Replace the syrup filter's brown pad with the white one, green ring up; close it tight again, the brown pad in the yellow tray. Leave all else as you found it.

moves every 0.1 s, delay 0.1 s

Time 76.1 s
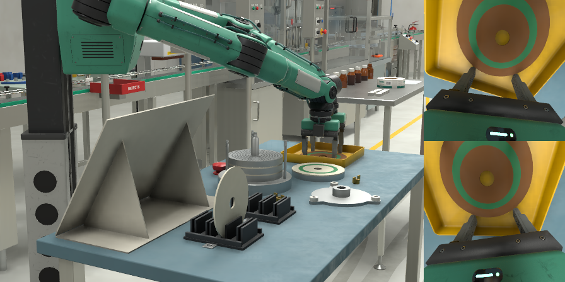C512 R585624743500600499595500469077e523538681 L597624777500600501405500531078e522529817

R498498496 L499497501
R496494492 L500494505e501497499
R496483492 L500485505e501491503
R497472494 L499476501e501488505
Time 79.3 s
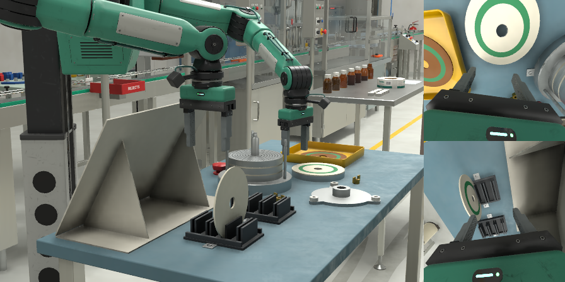C512 R498580588501600500415500553077e413503561 L564612722500600500430500429077e528521801

R493498491500496500500
R498499498
hold
hold
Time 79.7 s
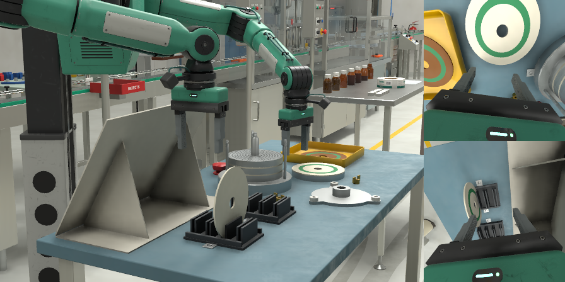C512 R496580584500600500412500548077e407502562 L564612722500600500430500429077e528521801

hold
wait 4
R506500498500500500460
R514501494500500500460
R523503491500500500460 L499499501
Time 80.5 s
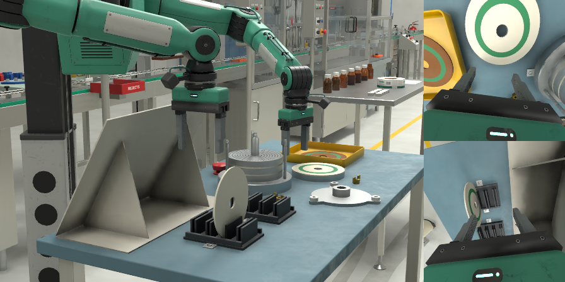C512 R497580584500600500412500548071e409502562 L564611722500600500430500429077e528521801

R528505489
R526507489
R521510491
R512515495
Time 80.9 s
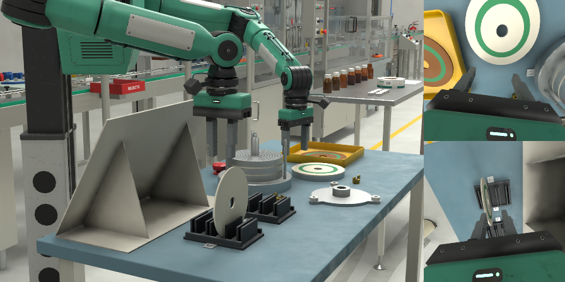C512 R508583579500600501412499548031e420502559 L564612722500600500430500429077e528521801

R504518499499500500500
R500517501
R499514501500500500500
R499507501
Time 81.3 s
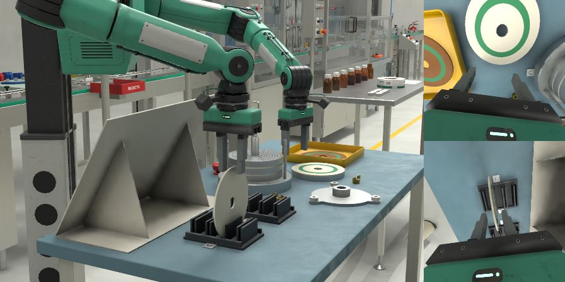C512 R512591577500600500412500548031e427502559 L564611722500600500430500429077e528521801

R499501501
hold
hold
R499498501500500500469
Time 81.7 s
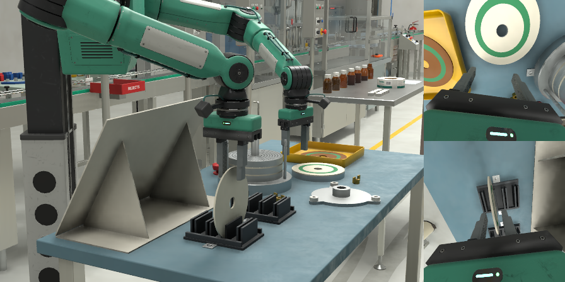C512 R512593577499600500412499548031e427502559 L564611722500600500430500429077e528521801

hold
hold
hold
hold
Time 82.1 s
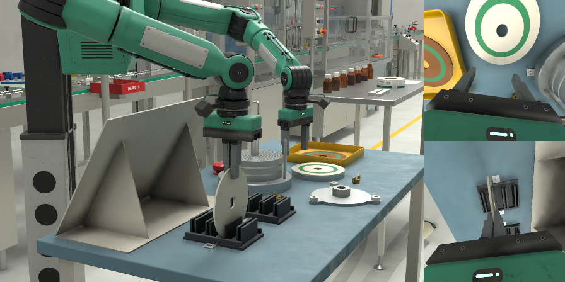C512 R512593577499600500412499548002e427502559 L564612722500600500430500429077e528521801

hold
R499492501
R499484501
R499476501
R500471502
